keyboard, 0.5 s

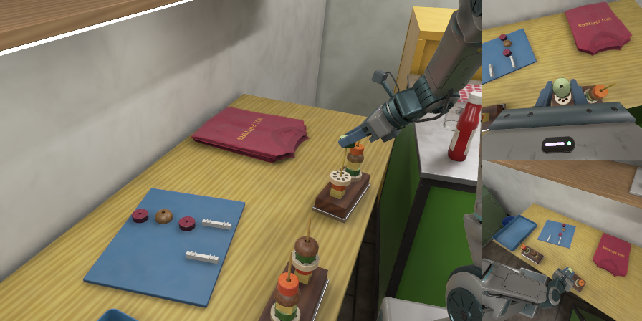R 260 445 814, -59 70 41, 57 1 82, 35. Base. Camera 657, 0 53 85, 100 0 0

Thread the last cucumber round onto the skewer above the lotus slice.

> z13
